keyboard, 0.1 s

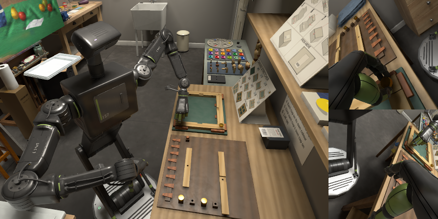R -146 771 531, 0 100 0, 11 0 99, 96, tips 15 -12 123, 21 106 124, 4 106 125, -13 107 122, -28 104 102. L 67 861 1007, -2 100 1, 16 0 99, 19, tips 15 -29 124, 24 -63 125, 6 -63 125, -11 -43 56, -22 -42 51. Base. Camera 926, -2 61 79, 100 3 0

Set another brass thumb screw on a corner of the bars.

L> f2 x15
